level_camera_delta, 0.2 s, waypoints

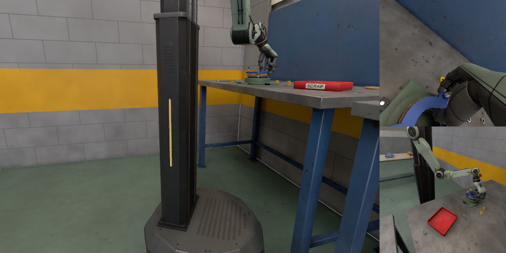R 491 1 1421, -9 100 -3, 96 9 28, 36, tips 19 29 148, 31 84 149, 7 84 149, -13 50 70. Base. Camera 942, 0 26 97, 100 -1 0

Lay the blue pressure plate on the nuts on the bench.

R500493500500500502485t504537487i497481495m500484494r500501498 B500500500
